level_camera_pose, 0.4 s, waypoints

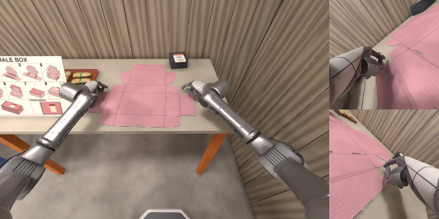R 154 593 621, -13 96 24, -45 -28 85, 0, tips 27 86 102, 31 119 131, 6 44 70, -11 41 64. L -373 594 626, 2 96 27, -7 27 -96, 0, tips 27 -85 103, 30 -114 134, 5 -44 70, -11 -40 63. Base. Head 0 49. Camera 1390, 0 75 66, 100 0 0
R538648405487596524455472585000t500500500i500500500m500500500r500500500 L407648406502596527493527404000t500500500i500500500m500500500r500500500 B500500500 E500500

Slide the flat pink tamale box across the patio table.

R537655405m500500499 L407656406t500499500i501496498m500501500
